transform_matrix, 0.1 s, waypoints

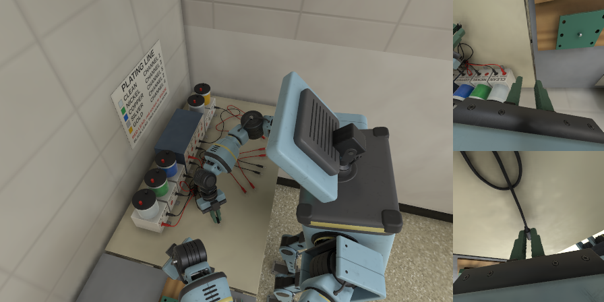R 435 46 39, -31 30 -90, -69 -72 0, 11. L 496 302 221, 40 -14 -90, 34 94 0, 26. Base. Camera 265 535 1109, 17 -62 -77, -96 -27 1
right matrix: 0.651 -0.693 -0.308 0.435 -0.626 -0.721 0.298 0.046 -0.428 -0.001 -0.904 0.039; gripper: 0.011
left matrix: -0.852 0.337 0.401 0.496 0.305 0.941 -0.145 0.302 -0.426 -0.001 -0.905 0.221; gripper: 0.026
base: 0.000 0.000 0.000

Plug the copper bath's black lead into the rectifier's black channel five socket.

right matrix: 0.400 -0.896 -0.194 0.460 -0.809 -0.445 0.384 -0.034 -0.431 0.004 -0.902 0.074; gripper: 0.000
left matrix: -0.853 0.333 0.402 0.496 0.301 0.943 -0.141 0.301 -0.427 0.001 -0.904 0.221
